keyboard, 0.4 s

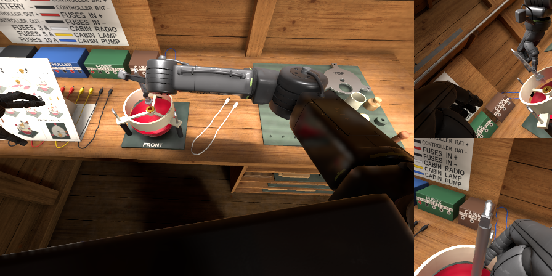R -194 425 414, -50 86 2, 3 0 100, 2, tips 12 28 104, 13 48 106, 5 37 54, -8 35 48, -18 35 44. L -410 345 241, 16 91 39, -33 42 -84, 81, tips 13 10 103, 18 -89 104, 3 -90 105, -11 -90 102, -24 -88 86. Base. Camera 1445, 0 87 50, 100 0 0

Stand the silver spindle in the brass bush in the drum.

R> a2 f7 x2
